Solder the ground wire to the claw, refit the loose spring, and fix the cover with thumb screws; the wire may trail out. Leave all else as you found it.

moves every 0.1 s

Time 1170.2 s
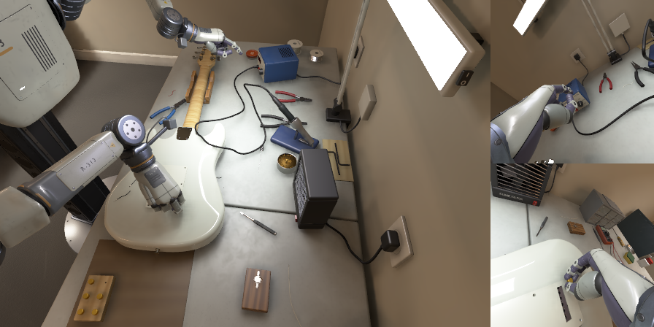C552 R454659340501600501559500419002t514537625i524552625m506557625r490543556l478542551e399596288 L482645485536593509410537479000t533422594i529390621m505460564r490463559l478463554e400573538

R501500498499561501500e538483538
R501499498499552501500e532476533
R500499498499531501500t502514495i499498499
hold
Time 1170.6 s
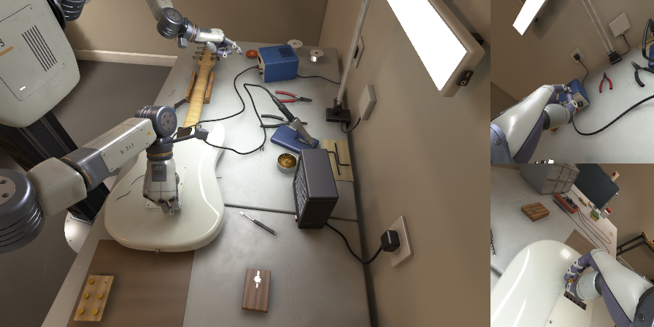C552 R455659340501600500498500400002t513538624i524552625m506558625r490543556l478542551e411591299 L482645485536593509410537479000t533422594i529390621m505460564r490463559l478463554e400573538

hold
hold
R500500500500500500500
hold
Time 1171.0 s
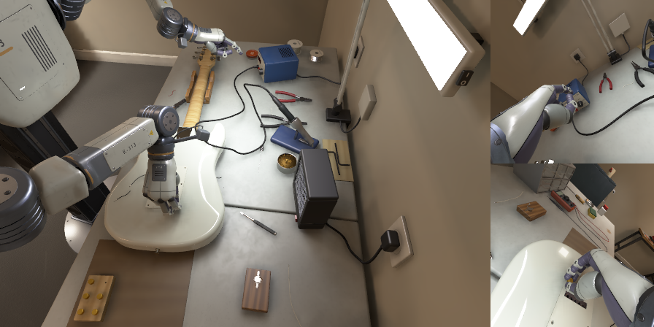C552 R455659340502600500497500400002t514538624i524552625m506558625r490543556l478542551e411591299 L482645485536593509410537479000t533422594i529390621m505460564r490463559l478463554e400573538

hold
hold
R500500500500500500500
hold
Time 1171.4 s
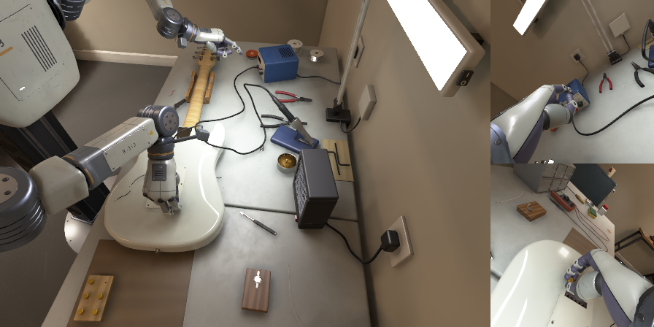C552 R455659340502600500497500400002t514538624i524553625m506558625r490543556l478542551e411591299 L482645485536593509410537479000t533422594i529390621m505460564r490463559l478463554e400573538

hold
hold
hold
R500499499500499501500t501506498i500499499m500496498
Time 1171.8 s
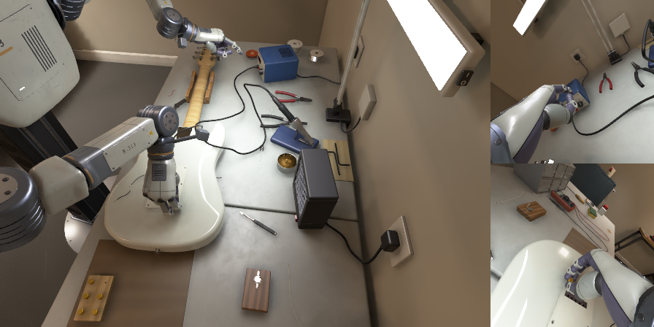C552 R455659340502600500497500400002t514538624i524553625m506558625r490543556l478542551e411591299 L482645485536593509410537479000t533422594i529390621m505460564r490463559l478463554e400573538

R500499498500498502500t500499500i500499500m500499500e501493500
Rt500498500i500502500m500502500e502487500
R500499498499494501500t500497500i500504500m500505500
R499500499500477500500t501496500i501509500m500507500r500499502l500499501e495485491
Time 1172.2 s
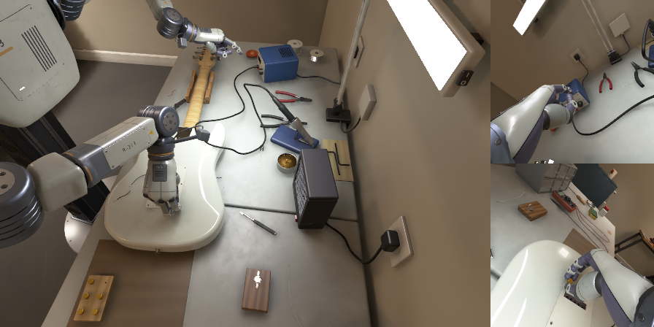C552 R455659339500600500500500400008t514535625i524555625m507560625r490543556l478542551e411588300 L482645485536593509410537479000t533422594i529390621m505460564r490463559l478463554e400573538

R499500499500457500500t501495499i500508500m500503500r501497503l500500503
R499500500500443500500t501497500i500505501r500498506l500499504
R499500500500439500500m500499500r500499504l501497504
R499500500500440500500m500499500r500500503l501498504
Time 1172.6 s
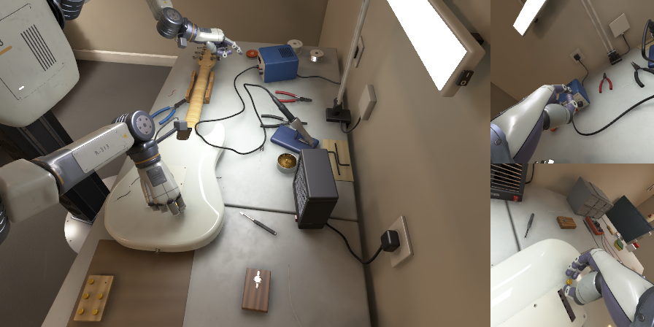C552 R455659339500600500558500419018t515530624i524563625m507564625r490540561l478540555e405582291 L482645485536593509410537479000t533422594i529390621m505460564r490463559l478463554e400573538

R499500500500439500500r500500502l501499504e461483463
R499500500500439499500r500500502l500500502
R499499500501439499500r500500502l500500502e461481472
R499499499501439500500r500500502
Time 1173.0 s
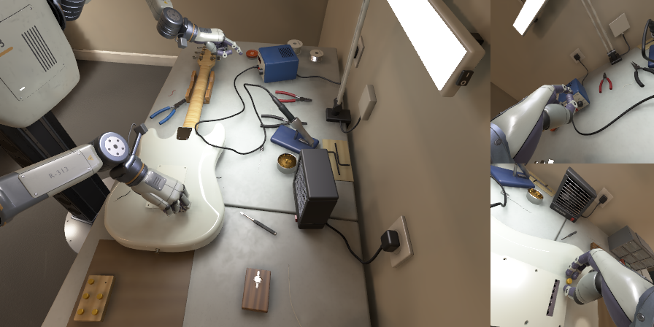C552 R454659339500600499599500484017t515530624i524562626m507563625r490540564l478539559e390576279 L482645485536593509410537479000t533422594i529390621m505460564r490463559l478463554e400573538

R500499499501443500500r500500502e480470490
R501499499501457499500
R502499500501474499500
R501500500500485500500
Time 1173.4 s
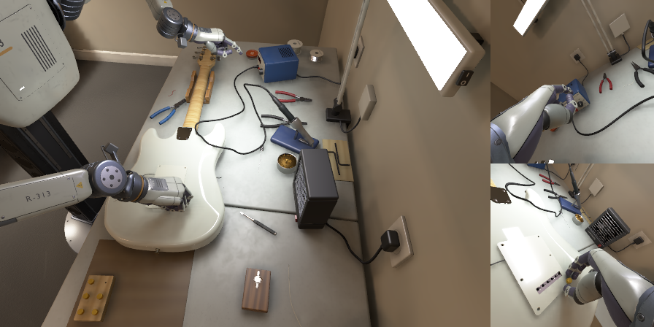C552 R454659339501600500591500541017t515530624i524562626m507563625r490540566l478539560e386566277 L482645485536593509410537479000t533422594i529390621m505460564r490463559l478463554e400573538

R501499500500488500500
R501500499500488500500
R500500500501488500500
R500500500500488501500e513475517
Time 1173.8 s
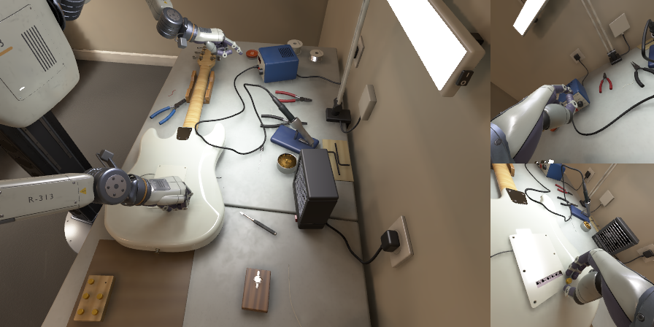C552 R454659339501600500583500555017t515530624i524562626m507563625r490540566l478539560e389559280 L482645485536593509410537479000t533422594i529390621m505460564r490463559l478463554e400573538

R500500500500489501500e511480515
R501500499499489500500e506491508
R501500499500488499500
R500500500500483500500e486531480
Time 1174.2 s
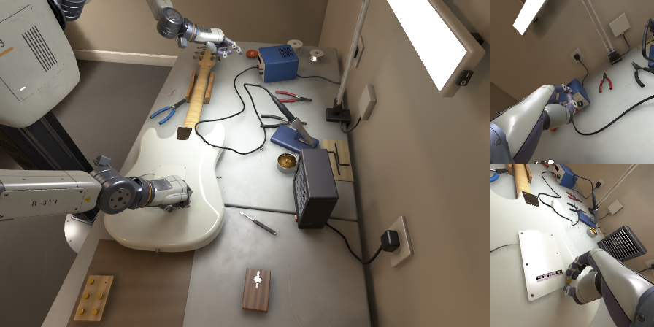C552 R454659339500600499575500567017t515530624i524562626m507563625r490540566l478539560e391555283 L482645485536593509410537479000t533422594i529390621m505460564r490463559l478463554e400573538

R500501500500477500500
R499500499500473500500
R500500499500471500500
R500499499500464500500e502534498
